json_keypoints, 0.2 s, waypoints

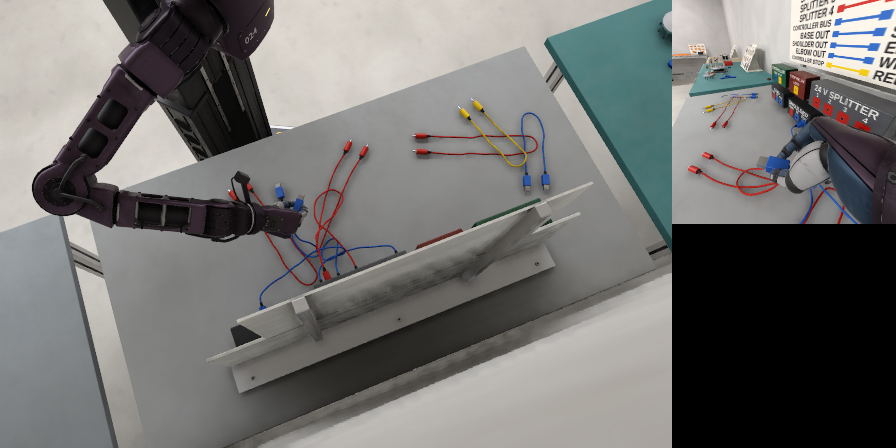R 324 -237 1020, -5 63 -78, 100 6 -1, 3, tips 12 28 104, 14 50 105, 6 38 53, -9 35 47, -18 35 43. Base. Camera 589 -512 2058, -16 26 -95, 88 48 -2
{"arm": {"points": [329.2, -312.7, 1112.9, 312.0, -238.2, 1019.7, 335.4, -236.7, 1019.5], "thumb": [11.8, 27.7, 104.4], "index": [13.7, 49.8, 105.2], "middle": [5.7, 37.5, 52.9], "ring": [-8.7, 34.9, 47.5], "little": [-18.1, 34.9, 42.8]}, "base": [0.0, 0.0, 0.000]}

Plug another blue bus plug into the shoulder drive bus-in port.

{"arm": {"points": [328.6, -330.4, 1123.7, 327.6, -254.1, 1030.5, 347.5, -256.7, 1030.4], "thumb": [18.2, 53.1, 93.1], "index": [18.1, 24.6, 92.5], "middle": [5.6, 37.6, 53.2], "ring": [-8.9, 34.9, 47.5], "little": [-17.8, 34.9, 42.6]}, "base": [0.0, -0.1, 0.000]}
